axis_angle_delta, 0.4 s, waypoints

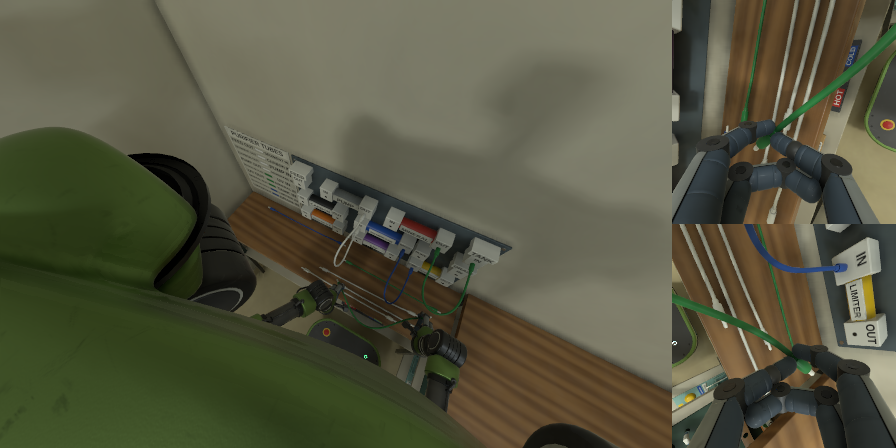R 322 -191 896, 62 7 -78, 77 -21 60, 0, tips 0 4 138, 12 17 146, -12 -21 98. L 290 130 825, 64 -9 -77, -77 -13 -62, 0, tips 0 -5 139, 12 -18 146, -12 20 98. Base. Camera 88 33 1795, 43 24 -87, 49 -87 0

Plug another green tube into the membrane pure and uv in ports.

right position: 1.2 4.7 2.3; rotation: 0.48 -0.31 0.82 21.2; thumb: 0.0 1.3 -0.8; index: 0.0 -2.8 -1.4; middle: 0.0 -0.1 0.0
left position: 0.3 -2.6 -0.9; rotation: -0.44 -0.34 -0.83 20.6; thumb: 0.0 -1.7 -1.2; index: 0.0 2.7 -1.3; middle: 0.0 0.2 -0.1
base: 0.0 0.0 0.0
